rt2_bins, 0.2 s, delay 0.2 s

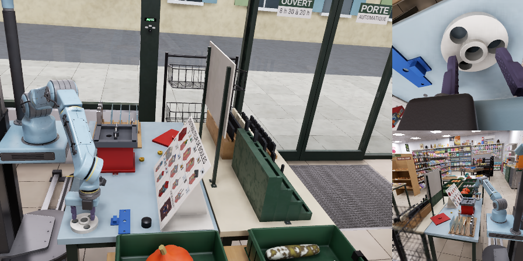R 335 -599 837, 0 -1 -100, -99 16 0, 50. Base. Camera 433 -1578 1625, 22 88 -42, 98 -20 9

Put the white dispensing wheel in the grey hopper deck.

0 128 128 128 128 128 128 79 128 128 128
